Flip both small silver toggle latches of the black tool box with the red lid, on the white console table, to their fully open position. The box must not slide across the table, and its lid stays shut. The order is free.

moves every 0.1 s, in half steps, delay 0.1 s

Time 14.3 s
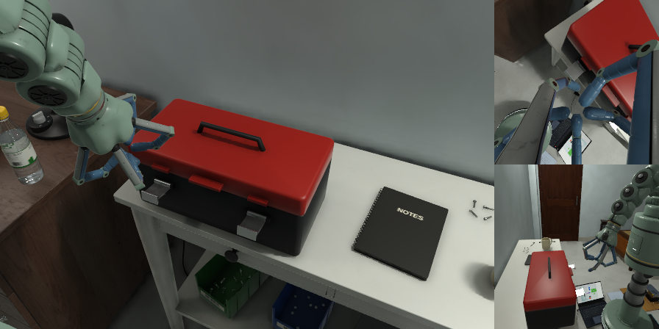C541 R446613387507590544591513460009t500500692i515495633m509513633r491513633l485495633e416503331

R492448471
R494470483
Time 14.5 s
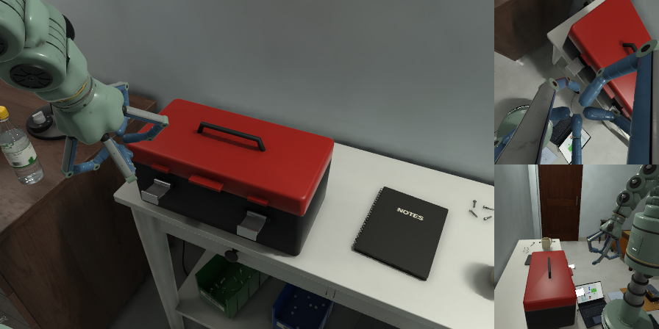C541 R445605383507590544591513460009t500500692i515495633m509513633r491513633l485495633e413498326

R498488490
hold
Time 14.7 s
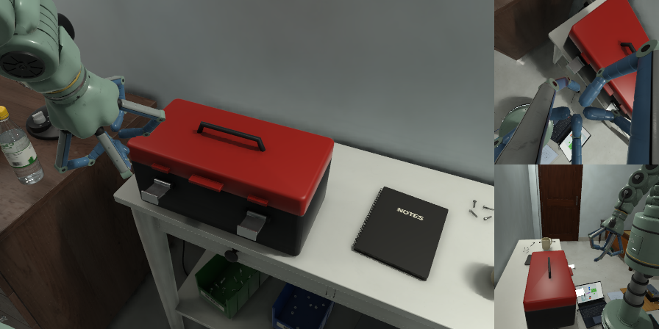C541 R445603381507590543591512459009t500500692i515495633m509513633r491513633l485495633e413494324

hold
hold
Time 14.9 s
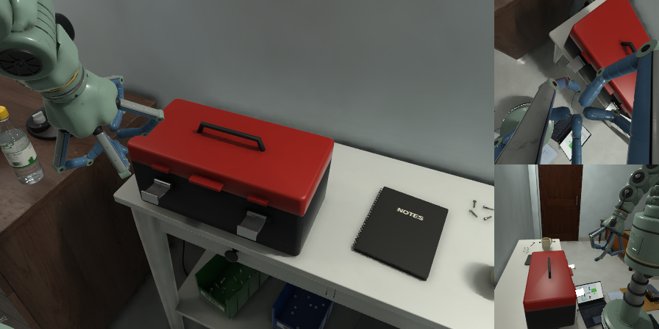C541 R445603381507590543590512459009t500500692i515495633m509513633r491513633l485495633e414493323

hold
Rt500495502i501500506m501501506r499501506l499500506
Rt500471507i512496530m508510530r492510530l488496530
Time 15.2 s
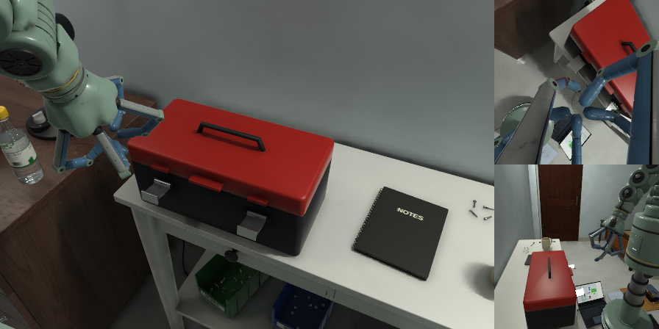C541 R445603381507590542590512459009t500500692i515495633m509513633r491513633l485495633e414493324

Rt500436508i543486553m526536553r474536553l457486553
Rt500418499i562480548m538553548r462553548l438480548
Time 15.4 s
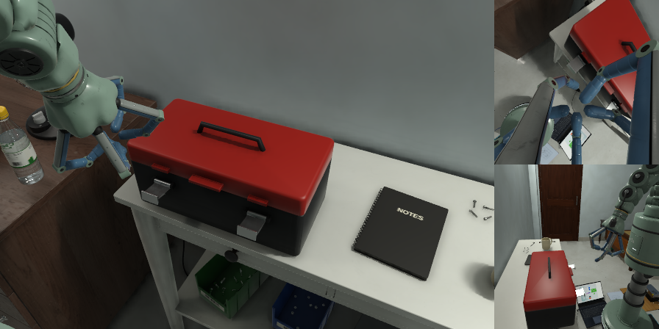C541 R445603381507590542590512459032t500481697i522493655m514519655r486519655l478493655e414493324

Rt500438494i558481525m536549525r464549525l442481525
Rt500464492
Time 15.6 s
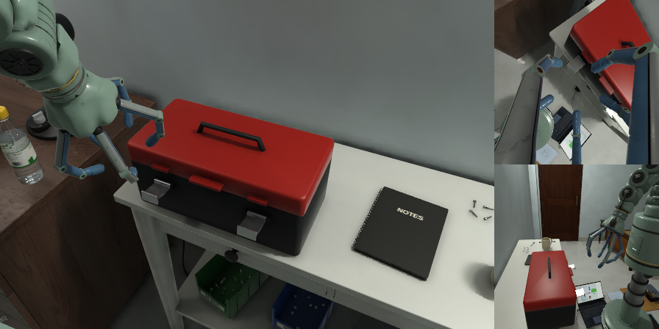C541 R445603381507590542590512459110t500436700i557481687m535548687r465548687l443481687e414493324

Ri517494499m511515499r489515499l483494499
Rt500494497r495507499
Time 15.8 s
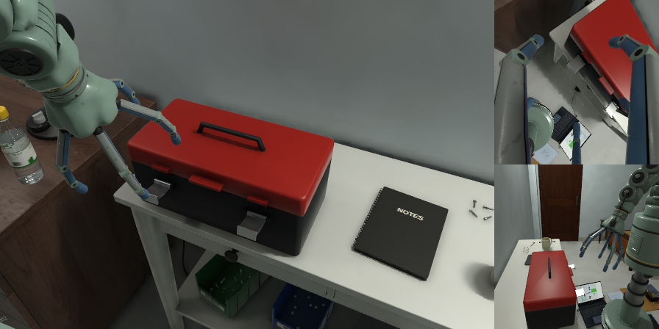C541 R445603381507590542590512459173t500405694i587472693m554574692r446574693l413472693e414493324

Rt500499499
hold
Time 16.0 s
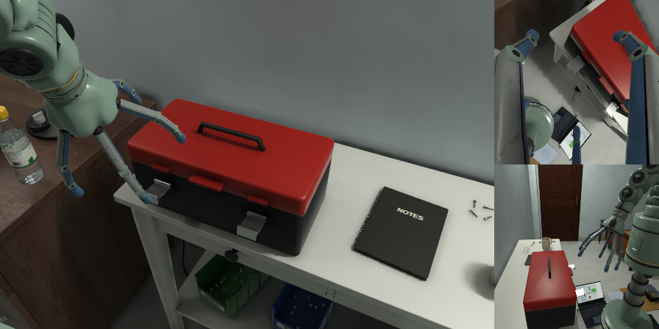C541 R445603381507590542590512459182t500400692i594470692m558580691r442580692l406470692e414493324

hold
hold
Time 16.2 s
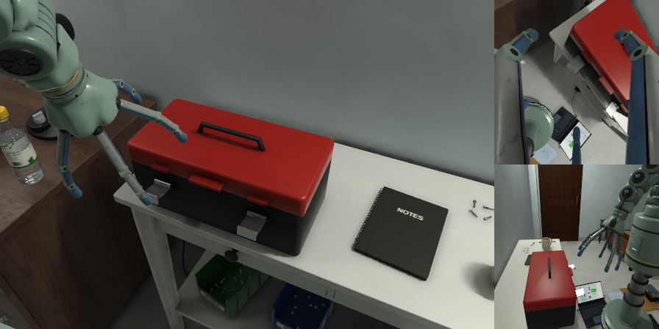C541 R445603381507590542590512459182t500400691i595469692m559581691r441581691l405469692e414493324

hold
hold
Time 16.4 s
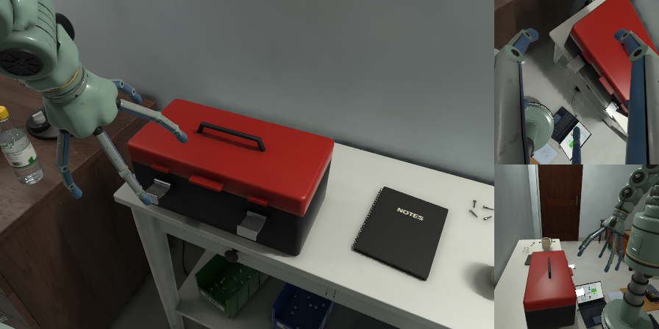C541 R445603381507590542590512459182t500400691i595469692m559581691r441581691l405469692e414493324

hold
hold
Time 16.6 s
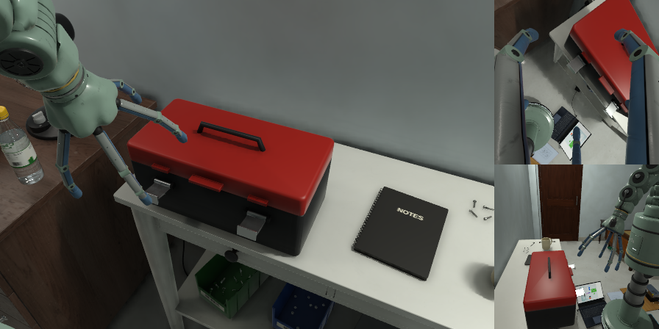C541 R445603381507590542590512459182t500400691i595469692m559581691r441581691l405469692e414493324

hold
hold
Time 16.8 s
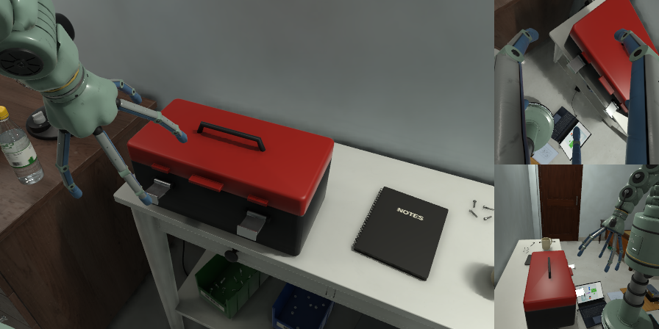C541 R445603381507590542590512459182t500400691i595469692m559581691r441581691l405469692e414493324

hold
hold
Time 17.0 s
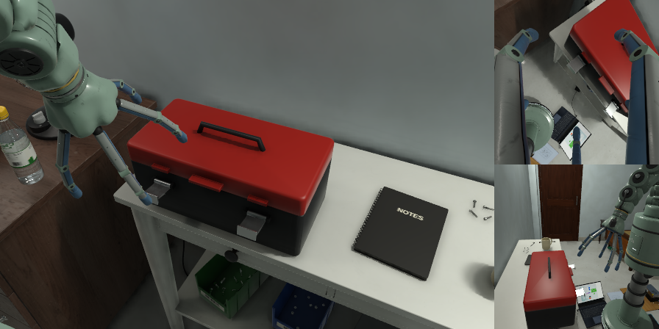C541 R445603381507590542590512459182t500400691i595469692m559581691r441581691l405469692e414493324

hold
hold
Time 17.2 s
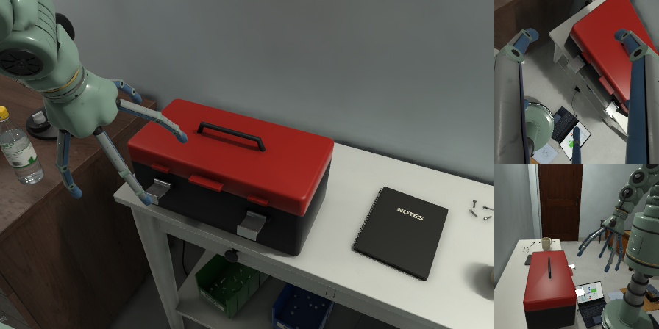C541 R445603381507590542590512459182t500400691i595469692m559581691r441581691l405469692e414493324

done
